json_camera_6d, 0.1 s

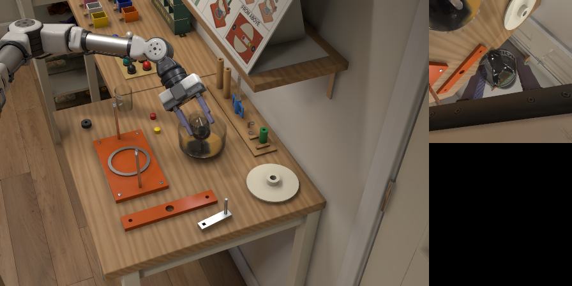R -36 -45 1385, 48 87 -11, 84 -50 -20, 50. Base. Camera 1028, 2 -74 -67
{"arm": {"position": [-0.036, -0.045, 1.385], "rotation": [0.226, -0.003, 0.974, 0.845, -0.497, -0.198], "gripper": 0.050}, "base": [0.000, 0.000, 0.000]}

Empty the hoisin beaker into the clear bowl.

{"arm": {"position": [-0.037, -0.039, 1.382], "rotation": [0.305, -0.240, 0.922, 0.801, -0.459, -0.385], "gripper": 0.040}, "base": [0.000, 0.000, 0.000]}
